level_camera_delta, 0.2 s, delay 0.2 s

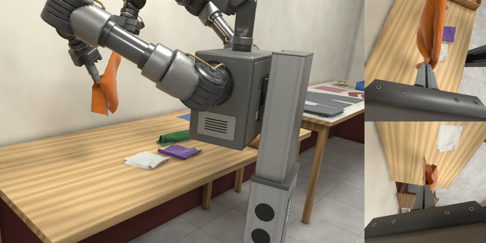R -241 111 1323, -23 93 -30, 93 12 -35, 2. L -298 211 1207, 30 87 40, 79 0 -61, 3. Base. Camera 1346, 2 28 96, 100 -7 0

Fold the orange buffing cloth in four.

R500500500500500500503 L502503504506500496498 B500500500
